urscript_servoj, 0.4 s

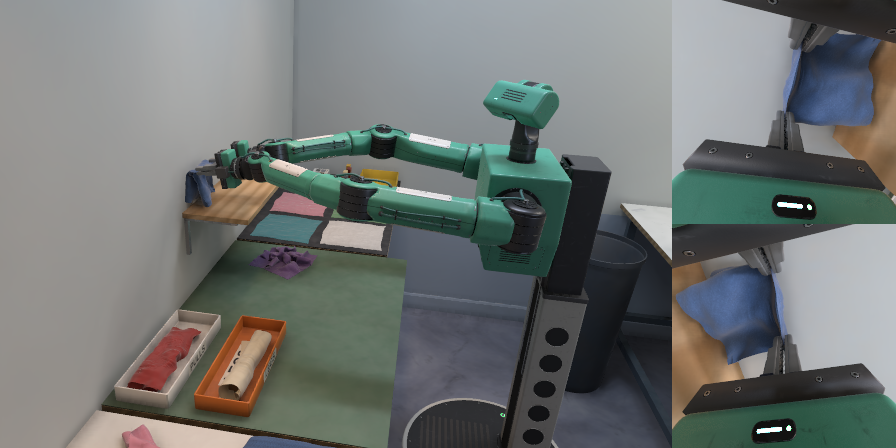R joints 97 8 -105 43 29 -27 -9, 994 -68 1224, 98 12 -18, 19 -1 98, 4. L joints 94 3 -97 38 28 -29 -16, 995 32 1226, 98 -12 -19, -19 -1 -98, 2. Torso joints 684. Base. Camera 322 1537 1754, 15 -91 -39, -98 -18 5
servoj([1.6969, 0.1324, -1.8333, 0.7509, 0.5146, -0.4729, -0.1584]) # right
rq_move(246) # right
servoj([1.6479, 0.0537, -1.6951, 0.6667, 0.4957, -0.5115, -0.2778]) # left
rq_move(250) # left
set_torso([0.684])
set_base([0.000, 0.000, 0.0000])

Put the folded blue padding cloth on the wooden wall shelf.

servoj([1.6847, 0.1584, -1.8197, 0.8114, 0.4499, -0.5050, -0.1106]) # right
rq_move(245) # right
servoj([1.6382, 0.0910, -1.6890, 0.7441, 0.4400, -0.5463, -0.2288]) # left
rq_move(247) # left
set_base([0.000, 0.000, 0.0001])
